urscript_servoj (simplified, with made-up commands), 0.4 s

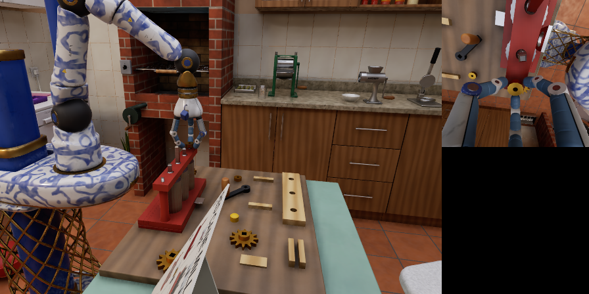R joints 28 10 43 119 -8 53 -142, 416 71 176, 0 1 -100, -94 33 0, 32, tips 0 -24 146, 21 12 146, -21 12 146. Torso joints 525. Base. Camera 688 -783 496, -18 92 -35, 98 20 1
servoj([0.4891, 0.1772, 0.7426, 2.0833, -0.1409, 0.9268, -2.4738])
rq_move(198)
set_thumb([0.000, -0.024, 0.146])
set_index([0.021, 0.012, 0.146])
set_middle([-0.021, 0.012, 0.146])
set_torso([0.525])
set_base([0.000, 0.000, 0.0000])

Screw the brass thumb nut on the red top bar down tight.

servoj([0.5219, 0.1795, 0.7769, 2.0878, -0.1477, 0.9206, -2.7475])
set_thumb([0.000, -0.024, 0.147])
set_middle([-0.020, 0.011, 0.146])
set_base([0.000, 0.000, 0.0003])
